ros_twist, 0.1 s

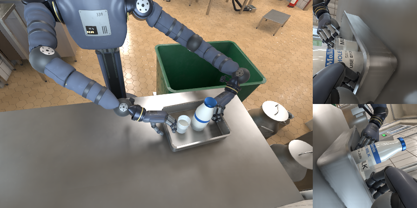R 607 261 40, 49 41 -77, -13 91 40, 38, tips 15 21 124, 21 74 125, 4 73 125, -12 74 122, -27 76 109. L 574 525 27, 58 4 -81, -6 100 0, 12, tips 15 -32 124, 21 -60 125, 4 -60 125, -12 -63 121, -27 -63 109. Camera 894 120 651, -57 16 -80, 19 98 6

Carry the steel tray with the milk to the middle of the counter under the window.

right_twist: {linear: {x: 0.000, y: 0.000, z: 0.000}, angular: {x: 0.00, y: 0.00, z: 0.00}}
right_gripper: {position: 0.038}
right_thumb: {thumb_x: 0.000, thumb_y: 0.000, thumb_z: 0.000}
right_index: {index_x: 0.000, index_y: 0.000, index_z: 0.000}
right_middle: {middle_x: 0.000, middle_y: 0.000, middle_z: 0.000}
right_ring: {ring_x: 0.000, ring_y: 0.000, ring_z: 0.000}
right_little: {little_x: 0.000, little_y: 0.000, little_z: 0.000}
left_twist: {linear: {x: 0.000, y: 0.000, z: 0.000}, angular: {x: 0.00, y: 0.00, z: 0.00}}
left_gripper: {position: 0.004}
left_thumb: {thumb_x: 0.001, thumb_y: -0.021, thumb_z: 0.000}
left_index: {index_x: 0.000, index_y: 0.016, index_z: 0.000}
left_middle: {middle_x: 0.000, middle_y: 0.015, middle_z: 0.000}
left_ring: {ring_x: 0.000, ring_y: 0.012, ring_z: 0.000}
left_little: {little_x: 0.000, little_y: 0.015, little_z: 0.000}
